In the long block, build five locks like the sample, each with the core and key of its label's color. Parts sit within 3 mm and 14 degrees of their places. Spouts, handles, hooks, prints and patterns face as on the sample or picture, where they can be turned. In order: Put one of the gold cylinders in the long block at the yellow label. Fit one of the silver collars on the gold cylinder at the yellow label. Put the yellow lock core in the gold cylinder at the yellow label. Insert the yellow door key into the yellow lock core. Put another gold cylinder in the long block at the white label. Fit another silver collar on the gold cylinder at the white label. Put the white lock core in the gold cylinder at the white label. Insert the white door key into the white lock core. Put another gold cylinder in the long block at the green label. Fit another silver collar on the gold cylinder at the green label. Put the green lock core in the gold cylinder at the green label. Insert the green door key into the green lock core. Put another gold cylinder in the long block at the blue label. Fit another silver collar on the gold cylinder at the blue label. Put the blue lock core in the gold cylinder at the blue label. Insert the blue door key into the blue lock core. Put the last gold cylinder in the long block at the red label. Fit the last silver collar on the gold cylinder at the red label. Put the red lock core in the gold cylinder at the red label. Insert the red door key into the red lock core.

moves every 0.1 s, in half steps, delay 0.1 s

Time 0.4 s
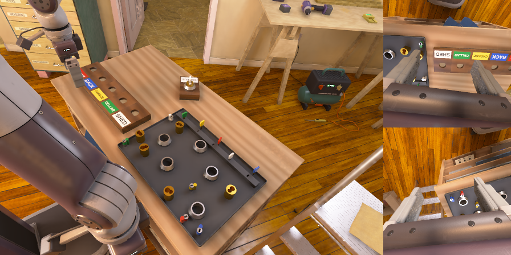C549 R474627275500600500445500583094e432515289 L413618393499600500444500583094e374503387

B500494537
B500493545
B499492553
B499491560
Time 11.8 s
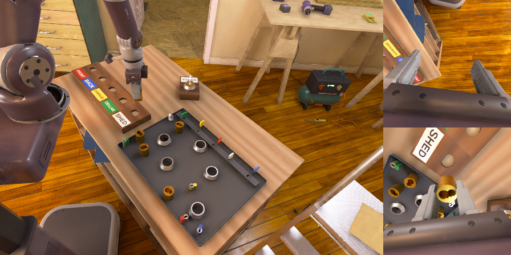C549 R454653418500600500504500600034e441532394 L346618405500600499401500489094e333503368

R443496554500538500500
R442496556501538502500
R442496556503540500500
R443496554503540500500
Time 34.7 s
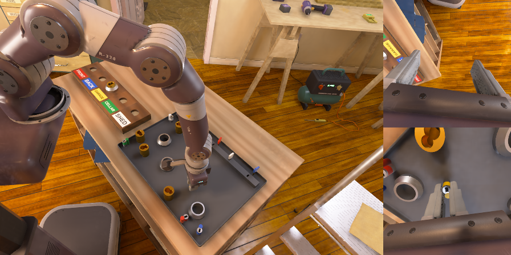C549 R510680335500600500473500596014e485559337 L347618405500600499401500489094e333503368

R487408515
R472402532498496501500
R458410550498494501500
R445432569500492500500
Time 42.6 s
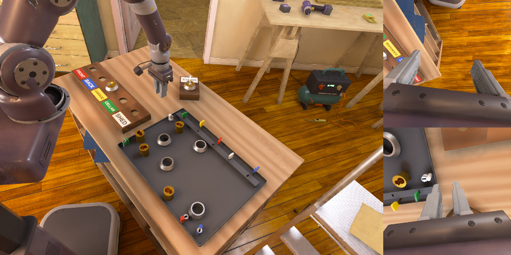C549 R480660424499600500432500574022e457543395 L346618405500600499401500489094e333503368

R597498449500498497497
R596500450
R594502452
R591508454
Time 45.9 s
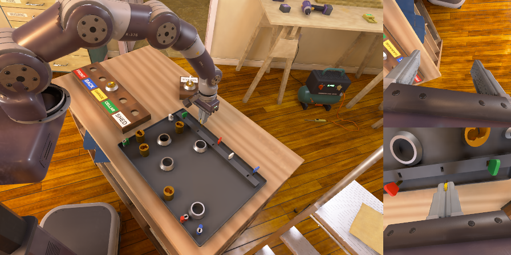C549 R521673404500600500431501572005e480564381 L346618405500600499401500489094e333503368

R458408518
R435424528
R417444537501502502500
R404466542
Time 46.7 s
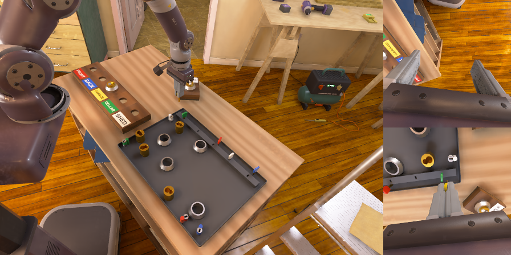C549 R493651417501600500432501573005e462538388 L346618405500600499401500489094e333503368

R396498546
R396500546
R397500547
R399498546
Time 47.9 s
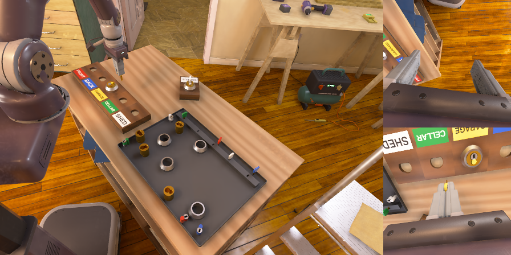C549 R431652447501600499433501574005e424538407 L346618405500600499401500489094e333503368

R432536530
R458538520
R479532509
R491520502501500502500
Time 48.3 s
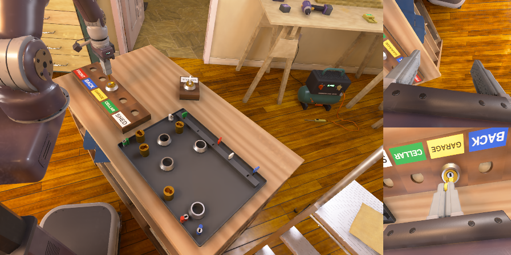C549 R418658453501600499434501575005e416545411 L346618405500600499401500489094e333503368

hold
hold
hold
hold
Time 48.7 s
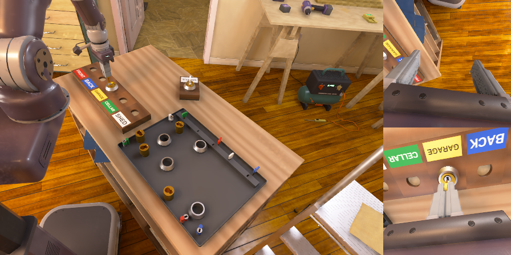C549 R417661453500600499434500575005e416547412 L346618405500600499401500489094e333503368

R500502500
R500506500501502502500
R499508498
R499508498
R499508498
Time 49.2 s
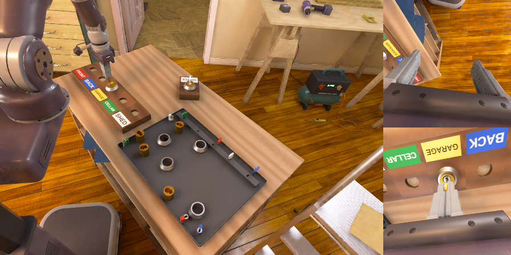C549 R417662454499600500434500575005e416548413 L346618405500600499401500489094e333503368

R500510497
R500510497
R499508498
R499510498
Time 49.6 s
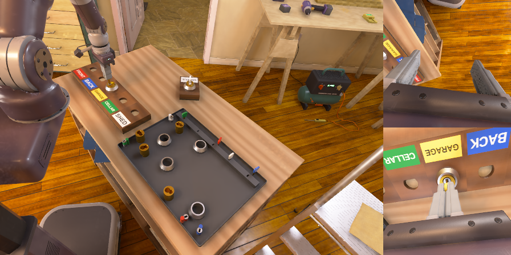C549 R417664454499600500434500575005e416550413 L346618405500600499401500489094e333503368

R500512497
R500514497
R500514497
R499516498
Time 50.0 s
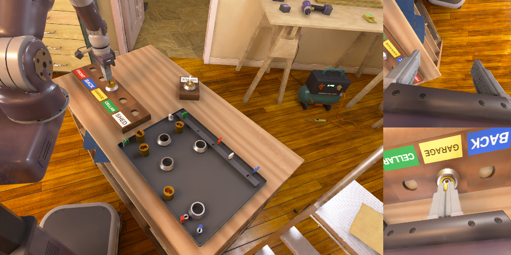C549 R417666454499600500434500575005e416552414 L346618405500600499401500489094e333503368

R500516497
R500516497
R500514497
R499514498
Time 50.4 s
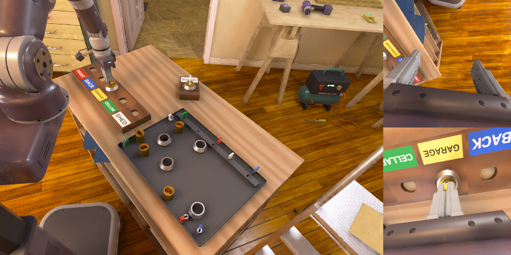C549 R417668454499600500434500575005e416554414 L346618405500600499401500489094e333503368

R500514497
R500514497
R500516497
R500514497
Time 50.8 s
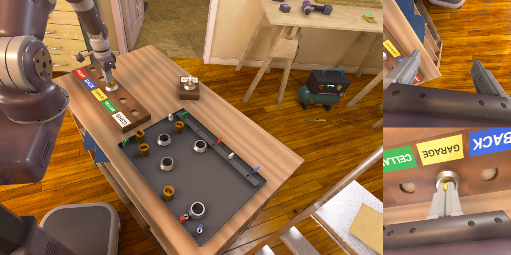C549 R417669454499600500434500575005e416555414 L346618405500600499401500489094e333503368

R500508497
R500504497
R500502497
hold
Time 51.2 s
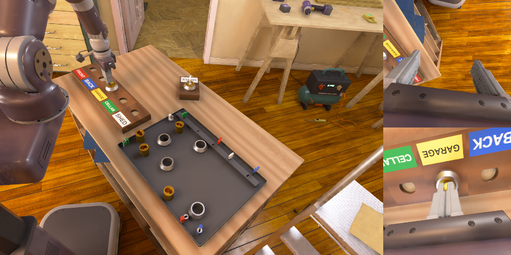C549 R417669454499600500434500575005e416555414 L346618405500600499401500489094e333503368

hold
R500498497
hold
hold
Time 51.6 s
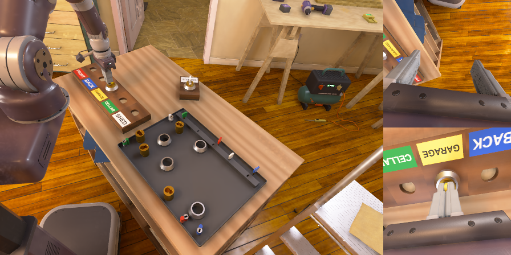C549 R417669454499600500434500575005e416555414 L346618405500600499401500489094e333503368

hold
R499498498500500500511
hold
hold
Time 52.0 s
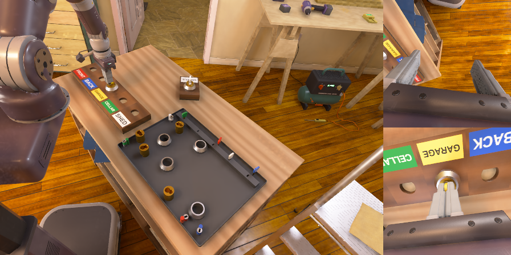C549 R417669454499600500434500575007e416555414 L346618405500600499401500489094e333503368

hold
R499496498
R500486497
R501472494500500500503
R512460476500498500500
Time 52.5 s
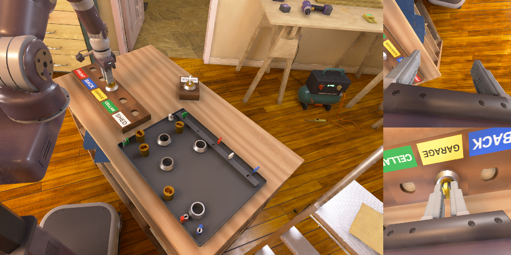C549 R417668454499600500434500575016e416554414 L346618405500600499401500489094e333503368

R526458452500496500504
R542466427500494500500
R550480408500492500504
R556492400499492498500
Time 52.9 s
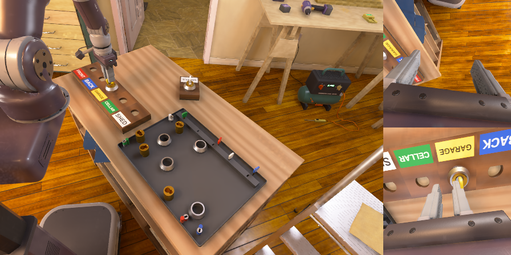C549 R422661445499600500432499573023e419543409 L346618405500600499401500489094e333503368

R558498399499492498504
R557500397499492498500
R557500397499492498504
R555498398499492498500
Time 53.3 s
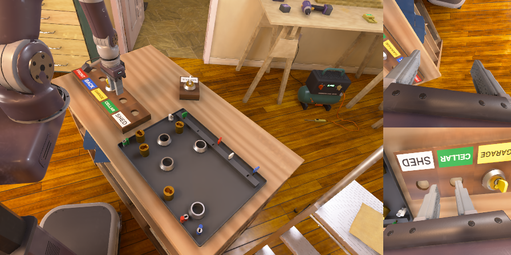C549 R434660425499600500428499569031e428537402 L346618405500600499401500489094e333503368

R557498397499492498504
R557500397500492500500e556492448
R557500397498492501504e551498432 Le500504497
R558498399500490500500
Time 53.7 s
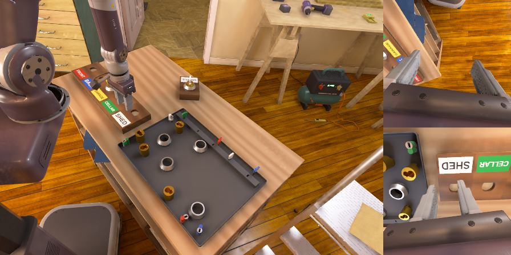C549 R446660404500600500424500565039e440534393 L346618405500600499401500489094e333503368

R556500400500492500503
R552510404500492500500
R548518412500492500500
R545532427499494498500
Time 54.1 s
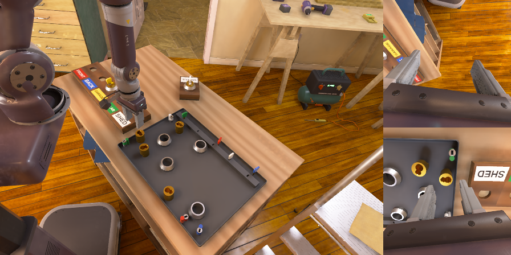C549 R457661383499600501420499560046e454534380 L346618405500600499401500489094e333504368

R536544442499496498500
R523544464
R512536483499498498503
R505520496
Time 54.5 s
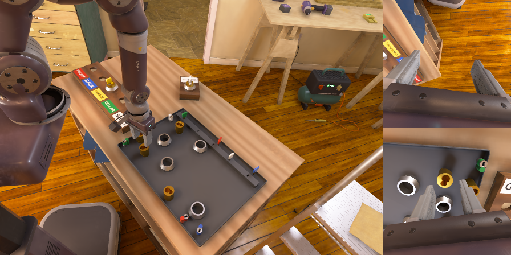C549 R464670371499600501418499557046e461543369 L346618405500600499401500489094e333504368

R500506500
hold
hold
hold
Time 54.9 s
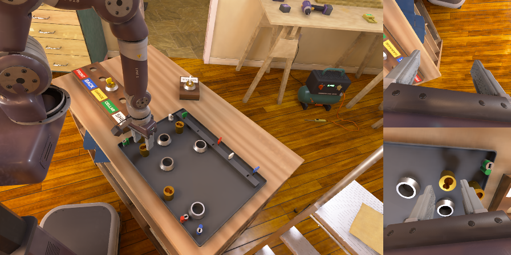C549 R465672371500600500418500557049e460545368 L346618405500600499401500489094e333504368

hold
R499508498
R497520500
R497530500e517532512
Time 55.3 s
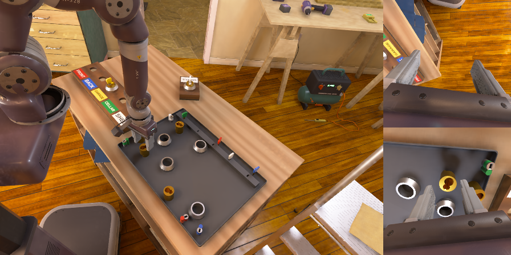C549 R465674371500600500418500557049e460546368 L346618405500600499401500489094e333504368

R497536500e524536514
R499532498e516534510 Le500502500
R499524498
R498512497
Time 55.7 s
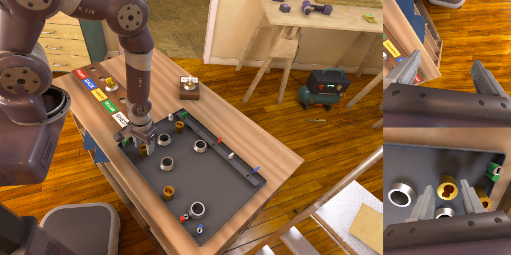C549 R465681371500600500418500557049e464553370 L347618405500600499401500489094e333504367

hold
hold
R497498500500500500474
hold
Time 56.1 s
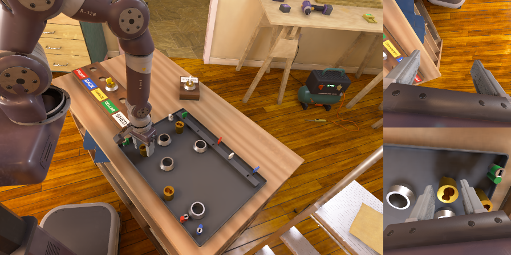C549 R465682371500600500418500557049e464555370 L346618405500600499401500489094e333504367

R500498500
hold
hold
hold
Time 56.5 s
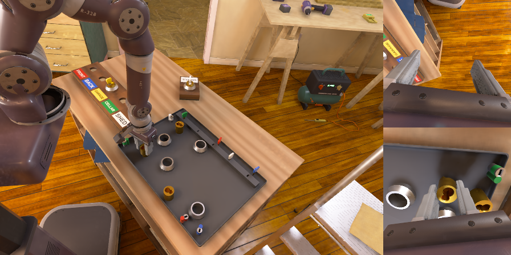C549 R465682371500600500418500557034e464555371 L346618405500600499401500489094e333504367

R499482498
R497462500
R495432507
R492408516500496500500e483414511 Le499500498
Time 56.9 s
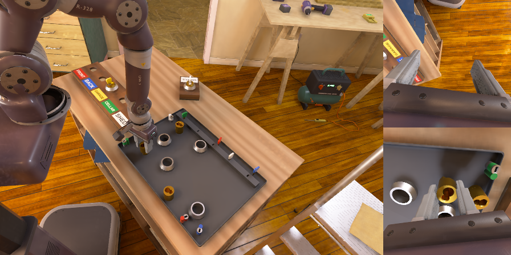C549 R465677371500600500418500557034e463551370 L347618405500600499401500489094e333504367

R486402537500490500500e481406530 Le498500497
R477410558500486500500e470416546 Le498500497
R472432581500482500500e460438559 Le498500497
R467454597500478500500
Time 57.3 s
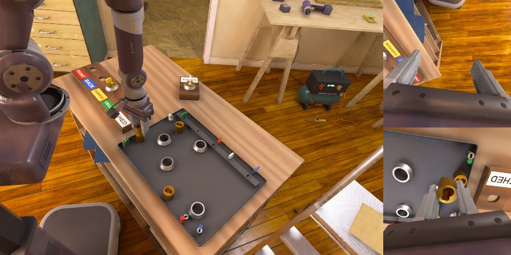C549 R462658380501600500414500551034e458533375 L346618405500600499401500489094e333504367

R464474604500478500500
R464488607500476500500
R464504604500476500500
R464518594500478500500
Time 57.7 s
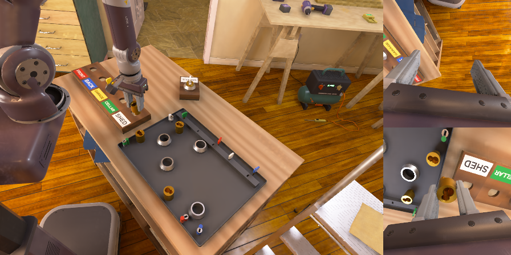C549 R456654399500600499407500538034e447528388 L346618406500600499401500489094e333504367

R471536576503484500500
R478548560503488500500
R486548534501492502500
R492536516
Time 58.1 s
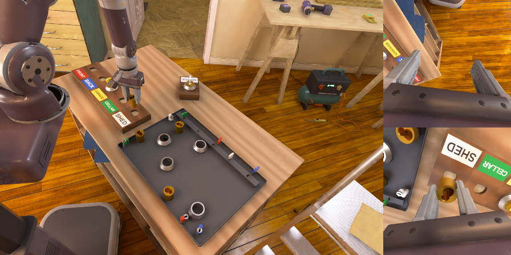C549 R450663417500600499403500525034e442537399 L346618406500600499401500489094e333504367

R497518502502498499500
R499504498
hold
hold
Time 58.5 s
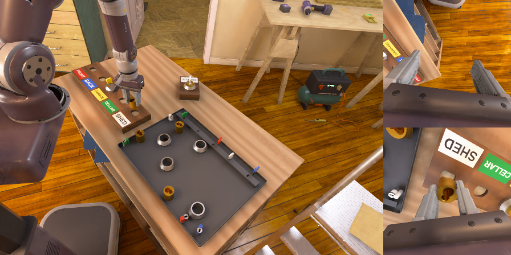C549 R449667418500600500403500524034e441542402 L346618405500600499401500489094e333504367

R497510500
R497524500
R497530500502502499500
R498528497
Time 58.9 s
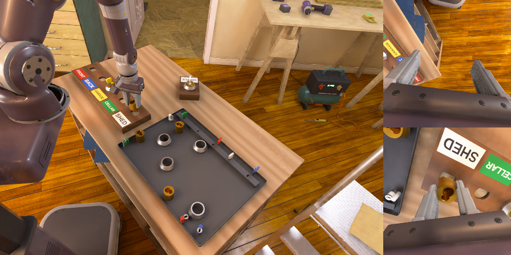C549 R449671418500600499403500524034e442544403 L346618405500600499401500489094e333504367

R498524497
R498518497
R498514497
R499512498
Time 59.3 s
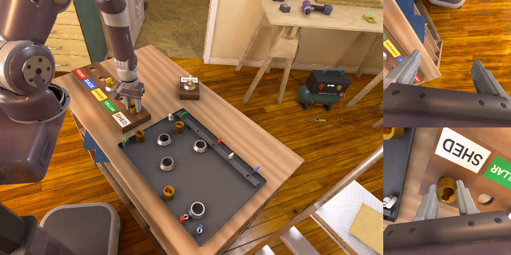C549 R449676418501600500403501525034e442550405 L346618405500600499401500489094e333504367

R499506498
hold
hold
R499496498
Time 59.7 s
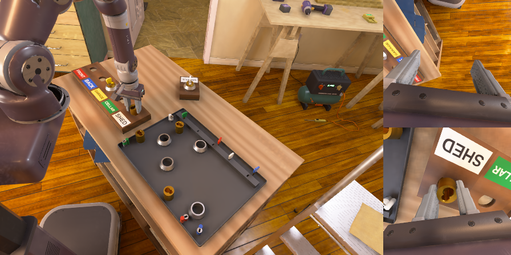C549 R449677418501600500403500525034e442551405 L346618405500600499401500489094e333504367

hold
hold
hold
R499498498500500500511
hold
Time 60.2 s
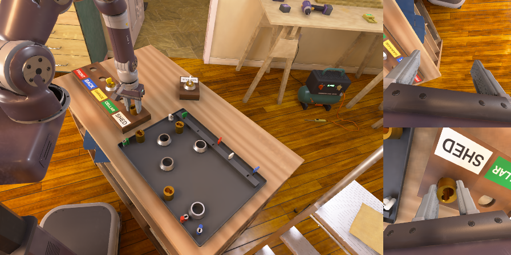C549 R449677418501600500403501525034e442551405 L346618405500600499401500489094e333504367

hold
hold
R499494498
R499484498
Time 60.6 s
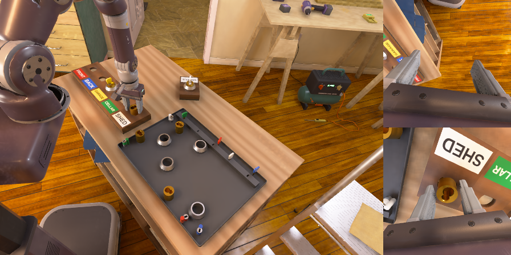C549 R449677418500600500403500525045e442551405 L346618405500600499401500489094e333504367

R499468496
R505444491501498502500
R520430480501494502506
R541436458500490500500
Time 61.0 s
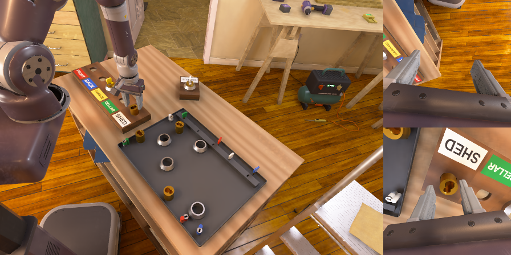C549 R450669417500600501403500524049e442545403 L346618406500600499401500489094e333504367

R557454440499486498506
R570472430500482500500
R575486427500480500506
R573496428497480500500
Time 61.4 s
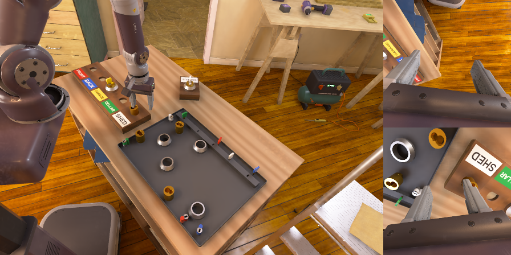C549 R462660405500600501401500513063e451535393 L346618405500600499401500489094e333504367

R571506429497482500504
R567518433499482498500
R557530440499484498500
R543544454499488498500
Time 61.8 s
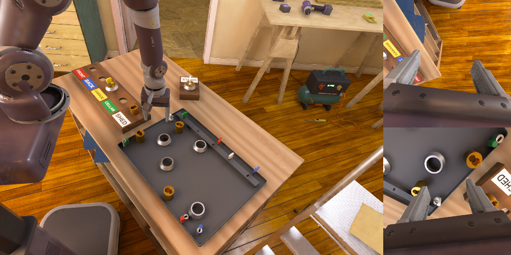C549 R475662393500600500400500501067e463537383 L346618405500600499401500489094e333504367

R529550469
R515544483500496500500
R505528491502498499503
R501512494
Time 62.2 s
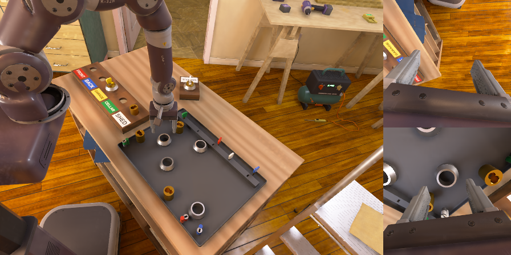C549 R482672387499600500400499495067e471546379 L347618405500600499401500489094e333504367

hold
hold
hold
hold
hold
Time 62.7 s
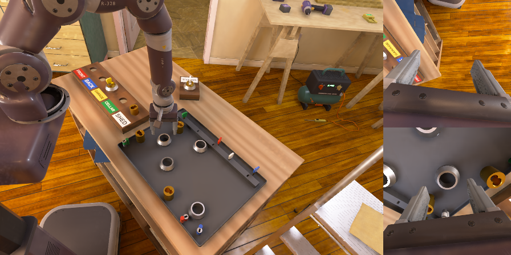C549 R483673386500600501400500495070e471547379 L346618405500600499401500489094e333504367

R497508500
R497518500
R497532500
R499542498
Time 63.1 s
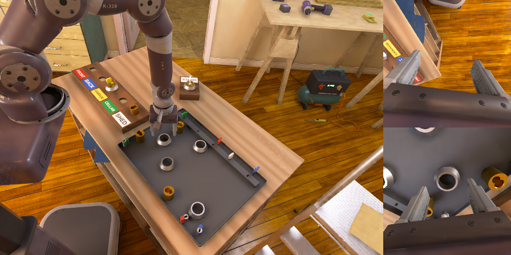C549 R482676386500600500400500495070e472549379 L346618405500600499401500489094e333504367

R499544498e498546501 Le501500502
R499538498e493542498 Le502500503
R499528498e493532498 Le502500503
R499520498e500524500
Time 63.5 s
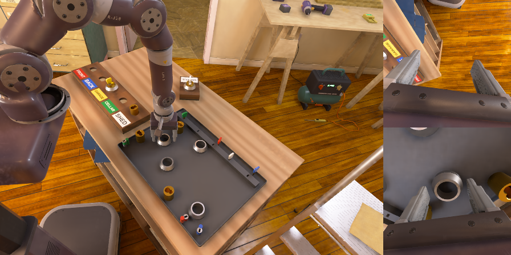C549 R483685386500600500400500495070e472558380 L346618405500600499401500489094e333504367

R498510497e500514500
R499502498e498504501
Re497502500 Le501500502
R499498498500500500475
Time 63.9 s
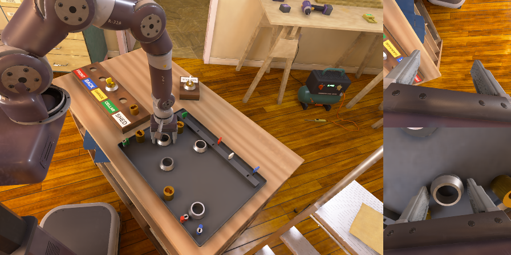C549 R482687386500600500400500495070e472561380 L346618405500600499401500489094e333504367

hold
hold
hold
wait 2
R499484498
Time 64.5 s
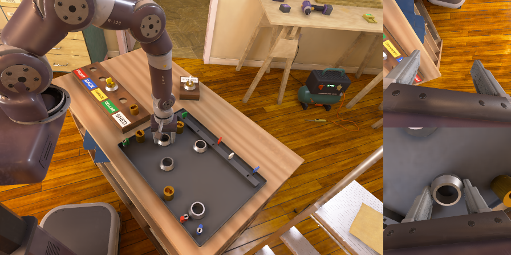C549 R483687386500600500400500495057e472561379 L346618405500600499401500489094e333504367

R497466500
R494440502500498500500
R488418507
R478406520500494500500
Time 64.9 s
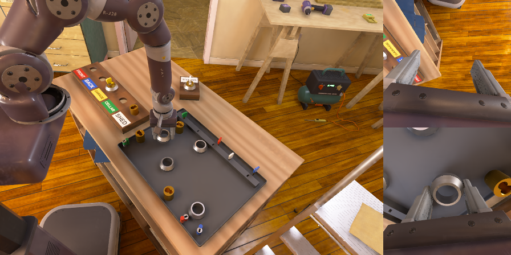C549 R482679387500600500400500495057e470555379 L347618405500600499401500489094e333504367

R463408534500492500500
R447426549498488501500
R434446562498486501500
R426468568500484500500
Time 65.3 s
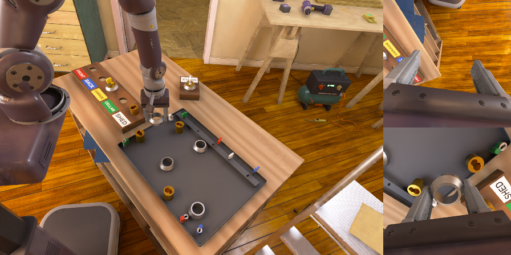C549 R473662395500600500401500488057e461539382 L346618405500600499401500489094e333504367

R421484572501482502500
R423498570501482502500
R428508567501484502500
R436524558501486502500
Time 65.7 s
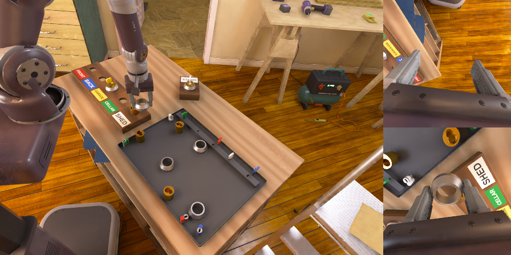C549 R458660409501600499403500476057e448536391 L346618406500600499401500489094e333504367

R447536546501488502500
R467538529
R483530514503496500500
R495516504
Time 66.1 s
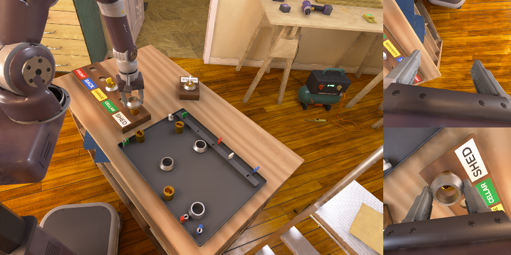C549 R449667418500600499405500470057e441542400 L346618406500600499401500489094e333504367

R497504500
hold
hold
R499498498
